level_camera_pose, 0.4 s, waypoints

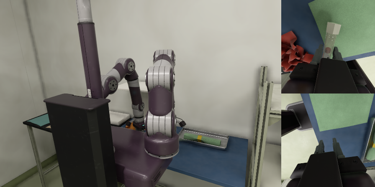R 124 550 928, 0 100 1, 52 -1 85, 31. L -41 610 1093, 0 100 0, 51 0 -86, 36. Base. Camera 1480, -2 27 96, 100 6 0
R531638482500600501552499585031 L490652523500600500551500414036 B500500500

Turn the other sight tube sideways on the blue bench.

L502652520500600500510500400033
